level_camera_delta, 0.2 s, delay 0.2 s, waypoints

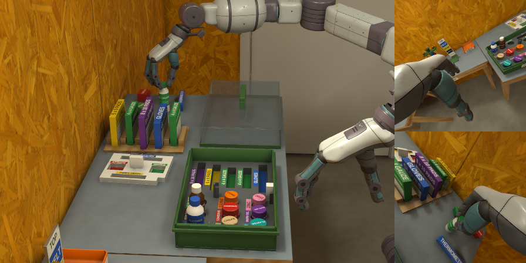R -134 804 2036, 0 100 0, -94 0 -35, 13, tips 22 40 153, 30 72 154, 6 76 154. L 256 641 1019, 0 100 0, 100 0 5, 119, tips 21 14 152, 30 -130 154, 6 -130 154. Base. Camera 913, -1 44 90, 100 2 0

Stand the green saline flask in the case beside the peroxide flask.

R500496500500500500487t500507498i500494498m500498499 L499500501 B500500500
